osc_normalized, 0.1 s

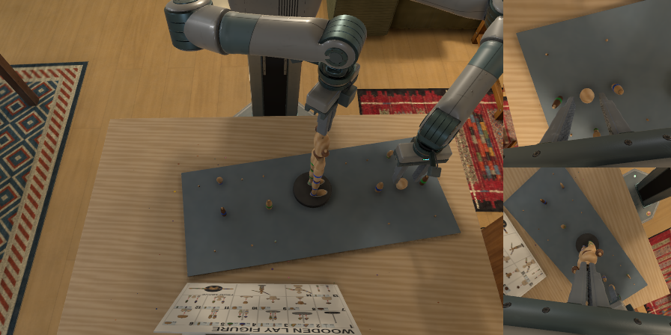R 620 119 354, 0 -1 -100, -81 58 0, 4. L 608 390 74, 0 0 -100, 10 -100 0, 49. Base. Camera 1128 7 1089, -48 -6 -88, -3 100 -6

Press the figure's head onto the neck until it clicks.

[0.000, 0.000, 0.000, 0.000, 0.000, 0.000, 1.00, 0.000, 0.000, 0.000, 0.000, 0.000, 0.000, 0.24, 0.000, 0.000, 0.000]
